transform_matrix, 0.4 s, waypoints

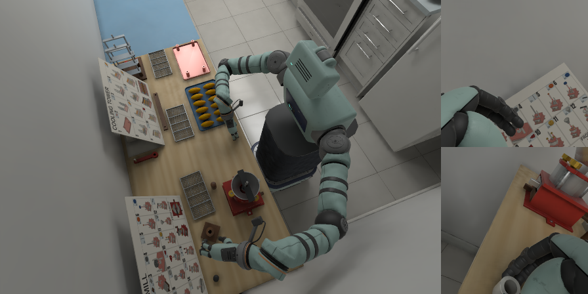R 393 -59 17, -24 7 -97, 26 97 0, 17, tips 13 24 105, 18 52 105, 3 54 105. L 658 382 340, 20 -37 -91, -97 8 -24, 32, tips 13 -17 104, 18 -61 105, 4 -62 106. Base. Camera 618 393 1047, -11 -37 -92, -94 35 -3
right matrix: -0.934 0.261 -0.244 0.393 0.253 0.965 0.066 -0.059 0.253 0.000 -0.968 0.017; gripper: 0.017; thumb: 0.013 0.024 0.105; index: 0.018 0.052 0.105; middle: 0.003 0.054 0.105
left matrix: -0.167 -0.966 0.197 0.658 -0.924 0.083 -0.374 0.382 0.345 -0.244 -0.906 0.340; gripper: 0.032; thumb: 0.013 -0.017 0.104; index: 0.018 -0.061 0.105; middle: 0.004 -0.062 0.106
base: 0.000 0.000 0.000

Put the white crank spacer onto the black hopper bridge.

right matrix: -0.934 0.261 -0.244 0.395 0.253 0.965 0.066 -0.055 0.253 0.000 -0.968 0.036; gripper: 0.002; thumb: 0.014 0.032 0.103; index: 0.017 0.046 0.104; middle: 0.004 0.050 0.104
left matrix: -0.167 -0.966 0.195 0.658 -0.927 0.086 -0.366 0.382 0.337 -0.242 -0.910 0.340; gripper: 0.033; thumb: 0.013 -0.016 0.104
